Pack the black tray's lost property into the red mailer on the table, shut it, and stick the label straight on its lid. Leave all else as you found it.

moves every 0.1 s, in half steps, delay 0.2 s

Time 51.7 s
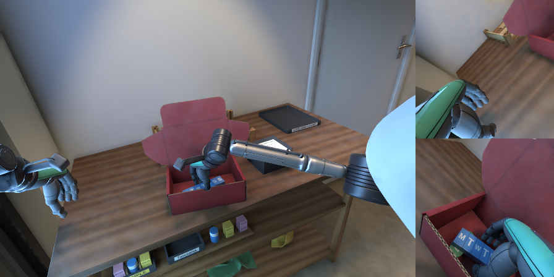C529 R486620389500600500451500587048t515515624i521579626m504579626r488579622l472581610e579585344 L406595354500600500511500401040t515480624i521426625m504426625r488425622l473423609e439585263

Re470540459
R502500500e468534455
Re465530452
R500502498e470522461
R500502498e485510481
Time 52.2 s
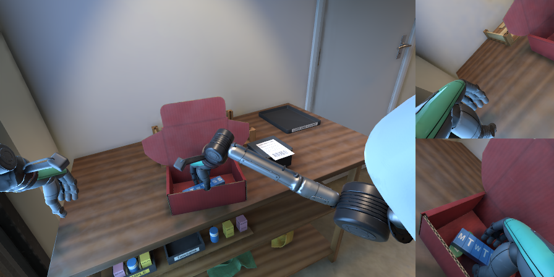C529 R486620390500600500451500587048t515515624i521579626m504579626r488579622l472581610e571597333 L406595354500600500511500401040t515480624i521426625m504426625r488425622l473423609e439585264

Re495502495
hold
hold
R501452496t500502500i500498500m500498500r500499500e504476525 L528500516504494486500t500499500i500501500m500501500r500501500l500502500
R501406492t500505500i500494500m500494500r500495500l500495500e511450546 L553502534508488475500t500497500i500502500r500502500
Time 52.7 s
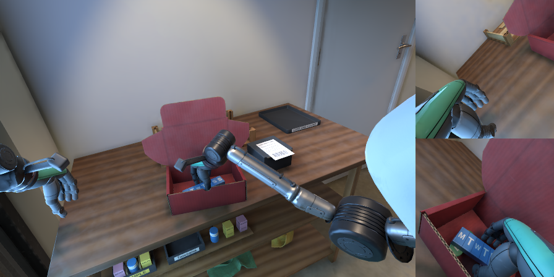C529 R486620390500600500451500587048t515515624i521579626m504579626r488579622l472581610e567600328 L406595354500600500511500401040t515480624i521426625m504426625r488425622l473423609e439585263

R503388490504502501500t500505500l500491500e512436552 L564504542510486471500t501492499i500504500m500502500l500502500
R503390492506506503500t500505500i500493500m500494500r500495500l500497500e515432549 L567504541511484469500t500498500i500501500m500501500
R505390497513510508500t500504500m500496500r500495500l500496500e519436545 L565504540511484469500t500502500
R506392501520516513500t500504500e526438540 L563504540511486469500
R508398503524518514500t500503499i500497499m500498499e527438534 L565506540510486471500
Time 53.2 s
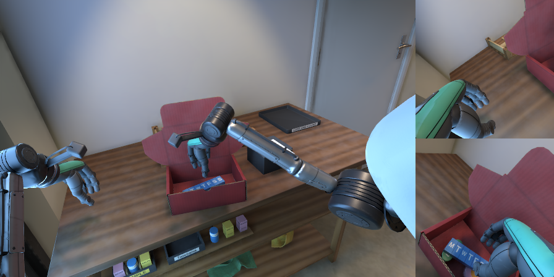C529 R486599388499600503453497588036t515520624i521572626m504572626r488574622l472574610e570588338 L420596362520598508522504403032t515475624i521429625m504427625r488427622l473425609e443590267

R510402503526520514500t500502500i500500499m500499500e515448522 L565504540510484471500
R510406503526520516500e502462510 L565506540511484469500
R505406507526520516500i500501500 L565506540511486469500
R503406519526518516500 L565506538511486469500
R499412532524514514500 L565506538511486469500
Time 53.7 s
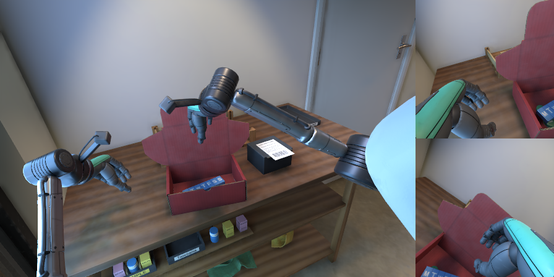C529 R488571390488596527471471591029t515524624i521569625m504569625r488570622l472572610e575573346 L438597374544587522537505407036t515479624i521428625m504427625r488427622l473425609e449598271

R490436563517502511500e499450506 L565506540510484471500
R481464582507492507500e505450505 L561506538508486473500
R489484559 L539504524505492483500
R497496520
R500500500502498500500
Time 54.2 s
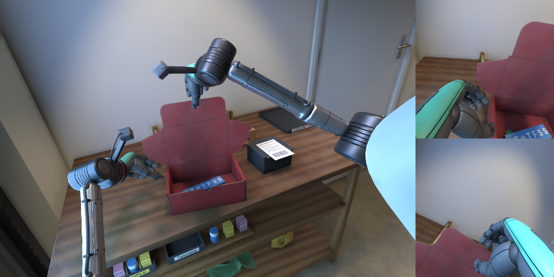C529 R486551404481588543481453587029t515525624i521569625m504569626r488570622l472572610e573561346 L456598385562569537551500414036t515479624i521428625m504427625r488427622l473425609e459606275

L498498498502500500500
hold
hold
R497514504496500499500t500503500i500498500m500497500r500497500l500497500 L500510500
R497526508494500499500t500505500i500496500m500494500r500495500l500495500 L500520498
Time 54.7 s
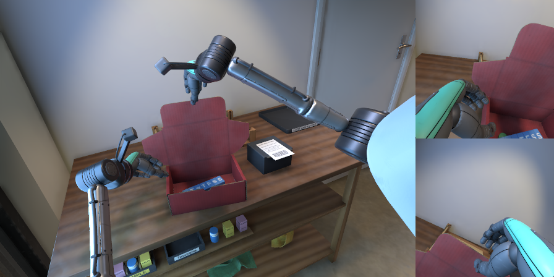C529 R485551406479588543480453586029t515525624i521569625m504569626r488570622l472572610e574560346 L458598386564567538552500414036t515479624i521428625m504427625r488427622l473425609e460607275

R497532510492500499500t500505500r500495500l501495500 L498526500
R495532509492498499500t500505500i500496500m500494500r500495500l501494500e502500502 L498524500
R495530509492498497500t500504500i500496500m500494500r500495500l500494500e506492503 L500524500
R499526508494500497500t500504500i500496500m500494500r500495500l500494500e502496502 L500522500
R499516504496500499500t500504500i500496500m500494499r500494500l500494500 L500514500
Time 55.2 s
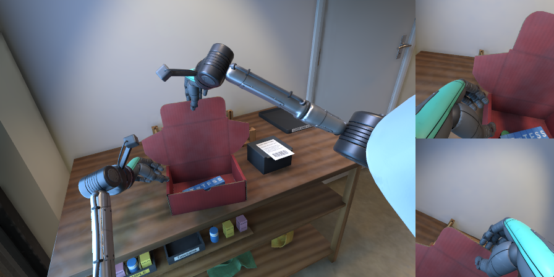C529 R484557408480590538479458588018t515530624i521565625m504563626r488564622l473566610e573562346 L458603386564567538551500414036t515479624i521428625m504427625r488427622l473425609e461609274

Rt500505500i500496500m500494500r500494500l500494500
Rt500505500i500496500m500495500r500494500l500494500 Lt497499500
Rt500505500i500496500m500496500r500494500l500495499
Rt499505500i500496500m500499499 Lt496500500
Rt500500499i500495500l500499500 Lt495500500
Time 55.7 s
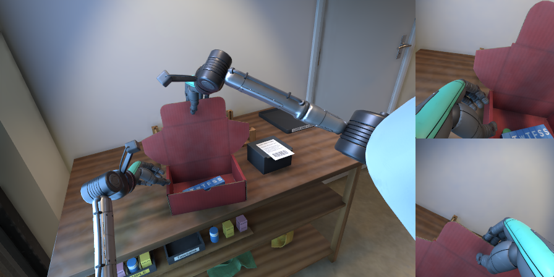C529 R484561409481592536479461590004t516537625i521558625m504553626r488555622l472556610e573561346 L458606386564567539552500414036t518479624i521428625m504427625r488427622l473425609e461610273

Rt500500499i500495500
R500500500502502500500t500505499i500499500l501499500 Lt494500500
R503504494516502504500t501517496i500496498m500497499r500498499l501498499 L500506500
R504510486531502507500t502526490i499491495m501494497r500496498 L500510500t494500500
R505512483537502508500t503531485i499486493m501492496r501495498 Lt493500500
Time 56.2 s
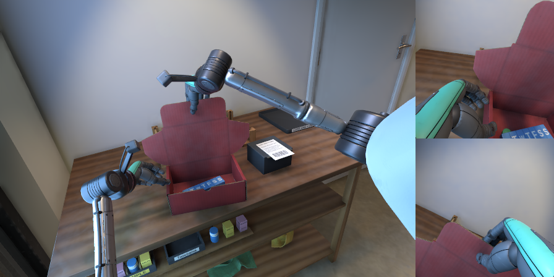C529 R484561409481591536479460589001t515536625i521554626m504553625r488551622l472554610e574561346 L458605386564567539552500414036t517479624i521428625m504427625r488427622l473425609e461610273

R505512483537502510500t503530486
R502514484537504510500t503528487r501494497 Lt492500500
R502516486537504510500l501496499e524528504
R502518486537504510500i499487494e524524504 Lt491501499
R502522488539504510500
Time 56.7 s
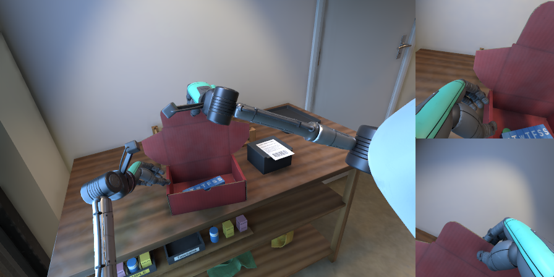C529 R485562405476574563483433572000t516540625i521554625m504552625r487552622l472556610e582571349 L458606386564566539552500414035t517478625i521428625m504427625r488427622l473425609e461610273

R504524488539504510500 Lt490501499
R503526490539502510500
R503528490537502510500 Lt490502499
R501532492537502510500 Lt489502499
R501534494537502510500e499520492 L498510502
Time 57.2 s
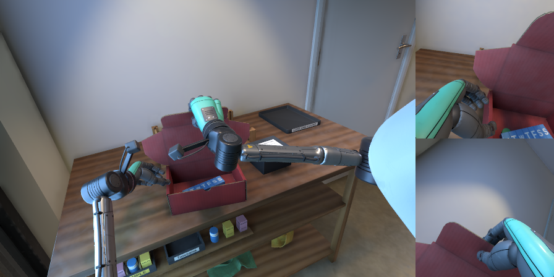C529 R486565400471545585490411544000t515540625i520554625m504553625r487552622l472556610e587578349 L458606386564566539552500414035t517478624i521428625m504427625r488427622l473425609e461610273

R503538496537502512500e493518491
R500540498539502512500e487520490
R500542500535502509500e484522487 Lt489502500
R500528502521500505500
Lt488502500
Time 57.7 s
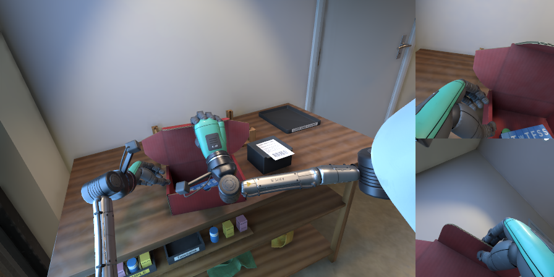C529 R486571397470510595497400509000t515540624i520553624m504553625r487552622l472554609e586583347 L458605386564566539552500414035t516478624i521428625m504427625r488427622l473425609e461610273

Rt502528487i500489496m500491496r502493497l499498500
Lt488502499
R499504506496500501500t502522491i500492497m501493497r501494498l500499500
R501494506484500500500t501508498i499497499m501498499r500498499
R501482508470500495500t500499500i499501500m501500500r499500500l500501500
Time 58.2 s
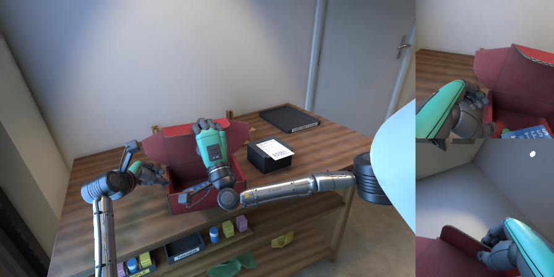C529 R486574397470500595499400499000t515540625i521552625m503552625r487552622l472553610e585585346 L458605386564566539552500414036t516478625i521428625m504427625r488427622l473425609e461610273

R498474510462500494500i499502500m500502500r500502500l499502500
R498474510462500494500t500499500i500502500m500502500r500502500
R498474512465500493500t500498499i500502499m500502499r500503500l499502500e503478509 Lt488502498
R498474512465500493500t500494500i500506500m500506500r500506499l501506500e499474508
R498474510464500495500t500489499i500512500m500511500r501510499l501513499 L496510499
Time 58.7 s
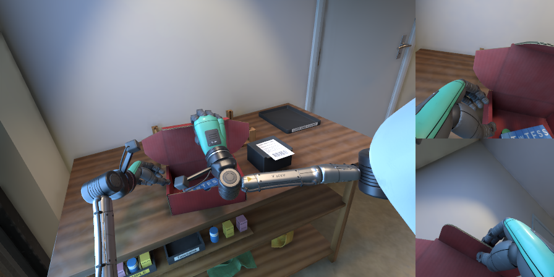C529 R486570398470525592495403524002t515538625i520555625m504555625r487554622l471555610e587583348 L458605386564566539552500414036t516479625i521428625m504427625r488427622l473425609e461610273

R506474503464498497500t500485500i501517501m500513500r501512499l501516499 L494504499t488502499
R531468484467498507500t500489500i501512501m500511500r501510500l500513500 L490490498
R560464467467500517500i501505500r500508500 L486474498
R577468471469500519500l500503500e553506510 L478462497
R585476489468500521500m500501500e562506507 L470456497t499500500
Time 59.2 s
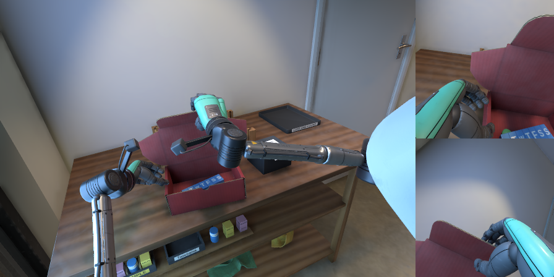C529 R489563398470554579493417555032t515523624i521572625m504569625r488568621l472572609e589578350 L457604387564567538552500414037t511479623i521428625m504427625r488427622l473425609e461609274

R593490512468502521500e572514505 L462460498t508499501
R599500529468502521500e581520500 L453462501t510498501
R600510535468500521500e584522495 L454468507t508498501
R596514535468500521500e583520486 L458466512
R589530528468500521500e578526480 L465470519
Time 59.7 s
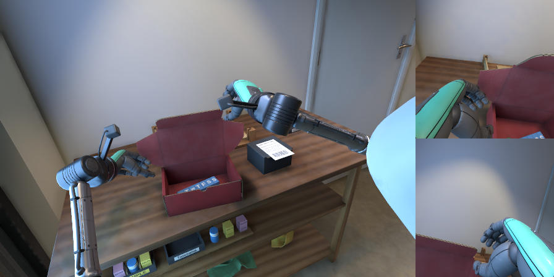C529 R512559397458568560508437577036t515521625i521572625m504572625r487572621l473575609e606582351 L448594386564567538551500414037t511480624i521428625m504427625r488427622l473425609e456603277

R580544522470500522500e575528475 L471472528t501500500
R567558522469500519500e567530472 L479480533
R552560528469500519500e553524472 L484482536
R524556540468500521500e523520481 L491486533
R498554550468500521500e493518495 L493490529
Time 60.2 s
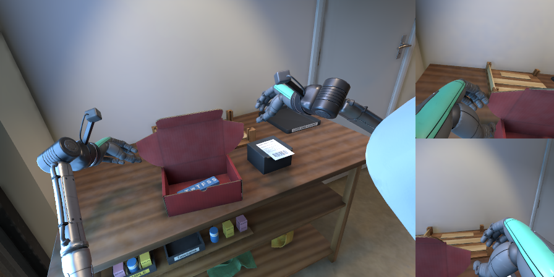C529 R534569403443572539518465592036t515521625i521572625m504572625r487572621l473575609e628589345 L439587392564567538551500414036t515479624i521428625m504427625r488427622l473425609e454592285

R481552558468500521500e471516502 L496494528
R477548557471502520500e467512505 L498494526
R485528534482500511500 L500494516
R497510510495500503500
R500498500
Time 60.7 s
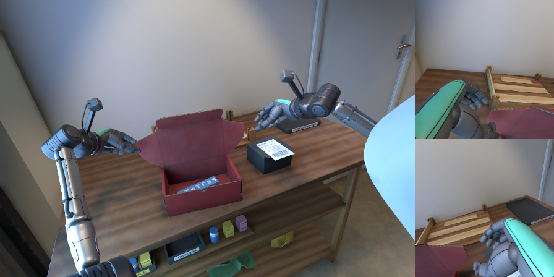C529 R534582414430568519522495597036t515521625i521572625m504572625r487572621l473575609e626594343 L437584400564567538551500414036t515479624i521428625m504427625r488427622l473425609e456582292

R500498498
hold
hold
R488500500t500506500i500497501m500496501r500496500l500495500 L506500499500498500500t500495500i500505500m500505500r500505500l500505500
R474500498500498500500 L512500498
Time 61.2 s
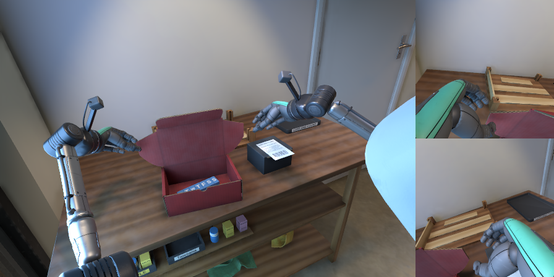C529 R533584417427567517522500598036t515521625i521572625m504572625r487572621l473575609e626594344 L437584401564567538551500414036t515479624i521428625m504427625r488427622l473425609e456582292

R468498497t500506500i500496500m500495500r500496500l500495500 L516500500500498500500i500505500m500505500r500505500l500505500
R470498497t500505500i500494500m500494500r500496500l500495500 L516498500t500496500i500505500m500505500r500505500l500505500
R470498495500498500500t500505500i500494500m500494500r500496500l500495500 L516498500t500496500i500505500m500505500r500505500l500505500
R470500495t500504500i500494500m500494500r500496500l500495500 L516498500500498500500t500496500i500505500m500505500r500505500l500505500
R470500497t500505500i500494500m500494500r500496500l500495500 L516500500t500496500i500506500m500505500r500505500l500505500
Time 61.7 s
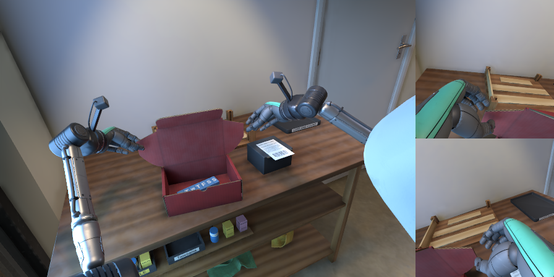C529 R527584417427567516521500598023t515528625i521567626m504566626r487567621l473569609e620594345 L440584402563567539553500415024t515473624i521434626m504434625r488433622l472432609e457585292

R470500497500498500500t500505500i500494500m500494500r500496500l500495500 L516500500t500496500i500506500m500505500r500505500l500505500
R470498497t500505500i500494500m500494500r500496500l500495500 L516500500500498500500t500496500i500506500m500505500r500505500l500505500
R472498498t500505499i500494499m500493499r500496500l500495500 L514498500t500496500i500506500m500505500r500506500l500505500
R482500497t500505500i500493500m500496499r500496500l500495500 L510498500t500496500i500506500m500505500r500506500l500505500
Rt500502499i500499499m500499499r500499500l500493500 L504500499t500501500i500505500m500505500r500500499l500505500
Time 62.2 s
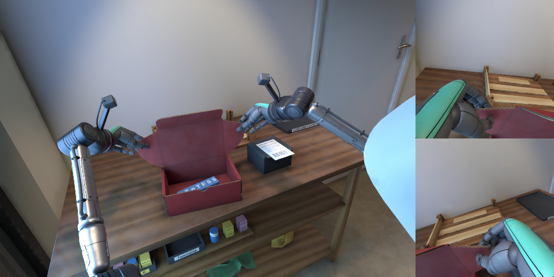C529 R519585416427567514519500598006t515536625i521558626m504557626r487561621l473560609e614593346 L444584402562567540554500416010t515467624i521443626m504442625r488441622l472440609e458588291

Rt501506498i500498498m500498498r500499500l500494500 Lt500498499i500502499m500500499r500502499l501506500
Rt502510496i499497498m500496498r500498499 Lt501494498i500503498m500500499
Rt502511496 Lt501489497i500504498m500501499r500502499
Ri500496499m500495498 Lt501488496m500502499r500502499
Rt502509497i500496498 Lt501489497i499504498
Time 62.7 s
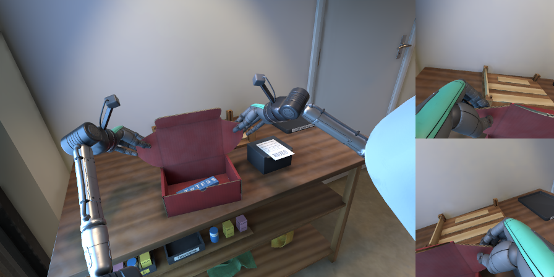C529 R517585416427567514519500598000t515538624i521553624m504555626r487560622l472552609e612593346 L446584402562567540554500416002t515465624i521450625m504446625r487444622l472448609e458588291

Li499505498m500502499
L500500498500496500500t501491497r501502499
R502498498500508500500t502508498 L505500491500484500500
R503498496500518500500t502507498i500497499 L511500483500470500500t501492498
R503498496500524500500m500496498 L515500480500464498500i500504499
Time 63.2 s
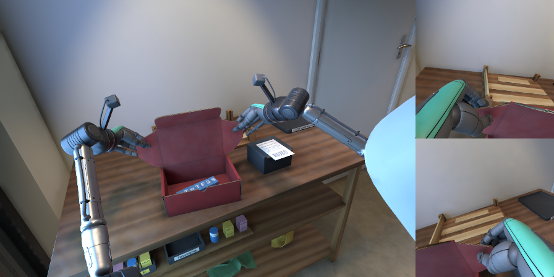C529 R517585416427567514519500598000t515539624i521552624m504555626r487559621l473551609e612593346 L446584402562567541555500417000t515463624i521450625m504447625r487444622l472448609e458589290

R501498496500524500500i500498500 L519498479500464498500r500501500
R499498496500524500500 L523500481500464500500t500493498
R497500493500524502500r501497499 L525500484500462500500
R494500489500526502500t503507498e476496500 L528500486500462498500i499505498r500502499
R490500488500526500500 L530502488498464498500
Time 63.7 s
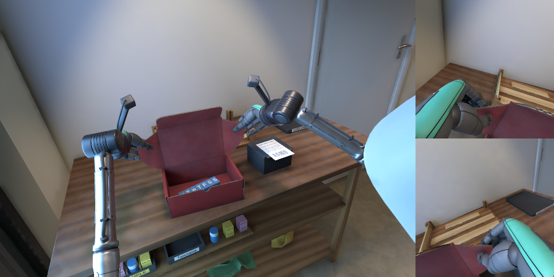C529 R517584416432567529538500592000t514538624i521552625m504555626r487560622l473551609e608594346 L448584397545567559579501438000t515463624i521449625m504446625r488443622l472448610e459599284

R487500490498526500500 L534502491498464498500
R485502490498524500500 L535502493500464500500
R481502491500522500500 L539502496500466500500
R481500491500520500500i499496498 L541502498500468500500r500500501
R479502493498516500500 L540500502500474500500t500496498i500506497r500500501
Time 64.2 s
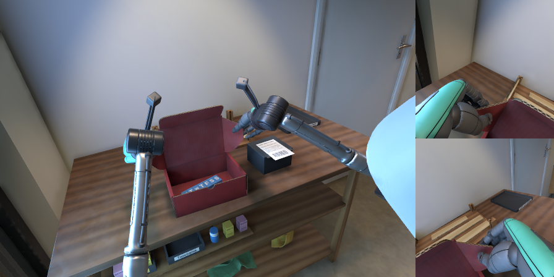C529 R516584414440567544559500581000t514540624i521553625m504555625r488558621l473551609e600593346 L454584394522567571595501470000t515461624i521448626m504446625r488444621l472450609e465605284

R477502494498512500500 L540500506498478500500m500501500r500501500e522492526
R473502494500510500500t502505499i500494498m500498500r500501500 L537502512498484498500r500502499e511484524
R471502493500508500500 L534502515498488500500e503480519
R479500495t500506498i500494498m500501501 L523500512e500484512
hold
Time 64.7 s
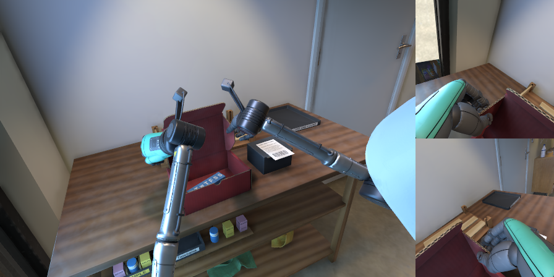C529 R511584413447567553571500571000t516539624i521556626m504552625r488557621l473551609e591591345 L462584394504567575600500494000t516462623i522446626m504448624r488446621l473449609e472604290

Rt498505498i499491497
hold
R494504497500498500500t497504499 L508502503500504500500
R498510490506498503500 L511510496506504501500
R501518480511496506500 L514518486512502504500t498496499i499512496
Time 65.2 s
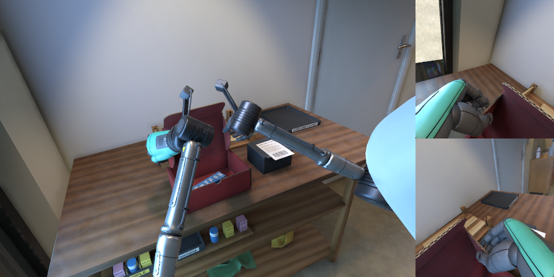C529 R510584412449567554573500569001t517540624i520558626m504554626r488558621l473551609e588590345 L464583395501567574600501498001t516462623i522443627m504448624r488446621l473449609e471602292

R504524476513496506500 L515522482513502506500
R503526478514498504500 L515526482511504506500
R501528478514498504500 L515528484511504506500
R501528478513496506500e528522492 L514530486512504504500
R501528480511496506500t498504498 L512530486512502504500
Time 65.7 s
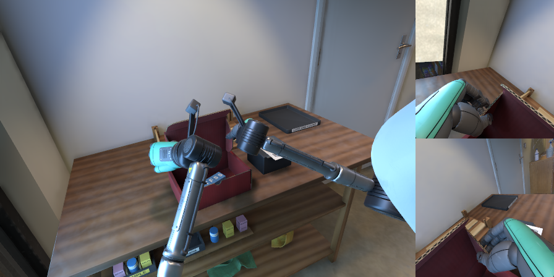C529 R512587407447557562573494568002t516539624i520558626m504554626r488558621l473551609e593596343 L466586389498557582600505498002t516462624i522443627m504448624r488446621l473449609e470608284

R501528480512498504500 L512530486511502506500
R503530480514498504500m500498499 L510532485513502506500t499497499
R503530482515498506500 L510532487513502506500
R502532486513500506500 L508534489513500506500
R504530488513500506500 L506534489513500506500e493516465
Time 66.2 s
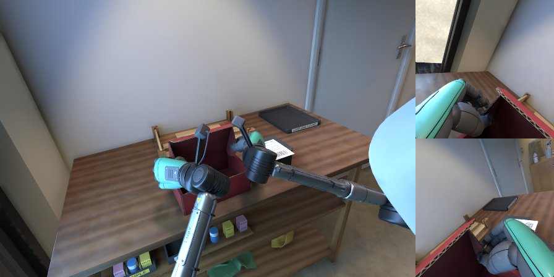C529 R514593402444546569574489567002t515538624i521558626m504553625r488558621l473551609e600602341 L468592384495545589599510500002t516463624i522444626m504448624r488446621l473449609e470616274

R509530491513500506500 L500534488514500504500e493512465
R511528494513500506500 L496530489512498504500
R507516497508500503500 L497520495
R500510498t500505499i500491496l497500500
Rt501505499l494501501
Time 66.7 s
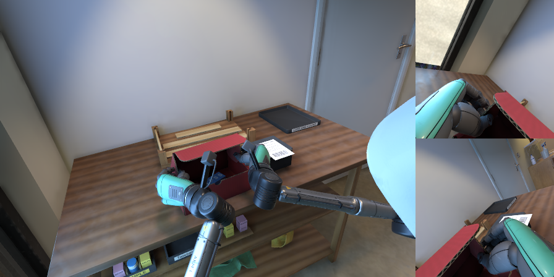C529 R516599399443532575576486564001t514538624i520556626m504552625r488558621l476550609e605607337 L469598380492533594599514503001t516464624i522447626m504448624r488446621l473449609e469620264

hold
Rt501504499i500494498l496502501 Lt498495499
R500504500t500501500i500498500l498500500 Li499507498
R502502500t500499500i500501500m500501500l499500500 Lt498495499
R504500501t499498500m500502500r500502500l499501500 Li499506498m500499500
R504498503t499498500i500501500m500502500r500503500l500502500 Lt498495499
R504496503t500497500i500502500m500502500r500503500l500503500
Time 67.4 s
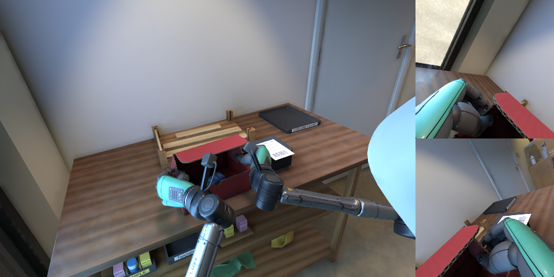C529 R517599399442533575575486564002t514537624i521558626m504553625r488558621l477551609e606607337 L469598380492532594599514503002t516465625i522448626m504448624r488446621l473449609e469620264

R504496501t500494500i499505500m500507500r500506500l500504500 Li499505498
R507496495501498496500t501493500i500507499m500510500r500507500l497513501
R512496488503496490500i500505500r500504501l497511500e519492507
R516496472505490481500r500500501l498507500
R520494459508486473500l498505500
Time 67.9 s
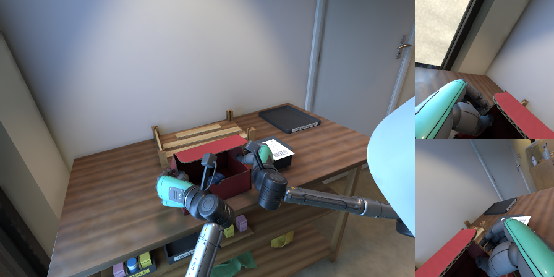C529 R519598399442534574574484565017t514530624i521564625m504563625r488566621l475561609e608607337 L469598380492533594599514503002t516465625i521448626m504447624r488446621l473449609e469620264

R524492459509484469500
R529488468509484467500l499502500
R533484481509482467500e559468509
R536478489509482467500e561462509
R531474493509484467500e556462506 Lt497496498
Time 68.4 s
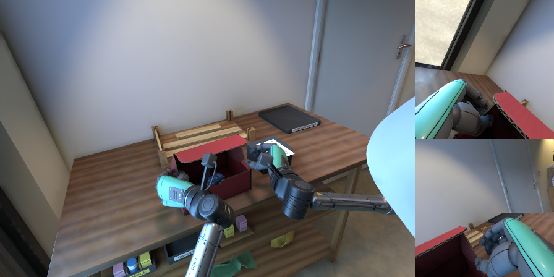C529 R526596389443544569557460572021t515529624i521565626m504565625r488565622l473567609e620604338 L469598380492533594599514503002t516464625i521448626m504447624r488446621l473449609e469620264

R524470489509484469500e545462507
R510464485509482469500
R499458482509482467500
R489452478509484467500
R480452473509484469500
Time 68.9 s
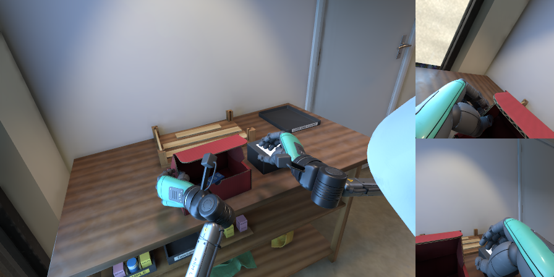C529 R532588386447555564529441575021t515529624i521565626m504565625r488565622l473567609e633594341 L468598380492533594599514503002t516465624i521448626m504447624r488446621l473449609e469620264

R470456471509482469500
R462464474509482467500e470468526
R449474474509484467500e456470526
R439482475509484469500e446476524
R435486474509482469500
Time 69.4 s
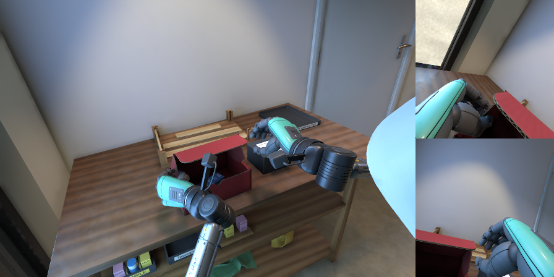C529 R525577379456565562497430572021t515529624i521565626m504565625r488565622l473567609e630586346 L468598380492533594599514503002t515465624i521448625m504447624r488446621l473449609e469620264

R439492476509484469500
R462492486507490483500
R487498494503496494500
hold
hold
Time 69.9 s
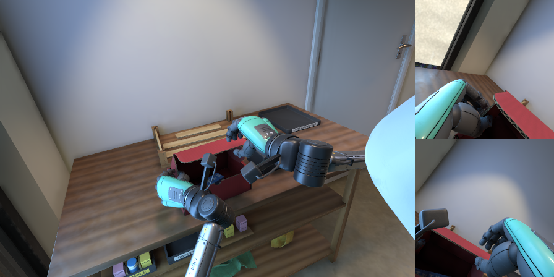C529 R511575373464570561472429565021t515529624i521565626m504565625r488565622l473567609e615580351 L468598380492533594599514503003t515465624i521448625m504447624r488446621l473449609e469620264

R495502503t500503500i500496500m500497500r500497500l500497500
R491506505t500505500i500494500m500495500r500495500l500495500
R489508504i500493499r500494500l500495500
R489508504t500504500i500493499m500495500r500494500l500495500
R489510504t500504500i500494500m500495500r500494500l500495500
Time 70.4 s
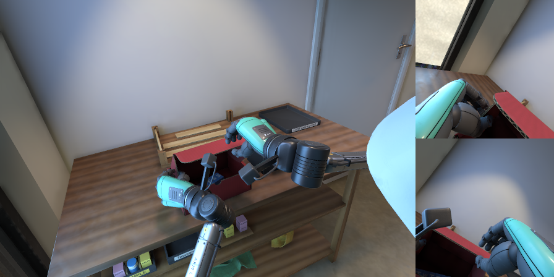C529 R510576374464570562472429565013t515532624i521561626m504561625r488562622l473563609e615581351 L468598380492533594599514503003t515465624i521448625m504447624r488446621l473449609e469620264

R491512505t500504500m500495500r500494500l500495500
R493512507t500504500i500495500m500495500r500494500l500495500
R495512507t500504500m500495500l500495500
R497508506t500504500m500496500
Rt500505500m501500500
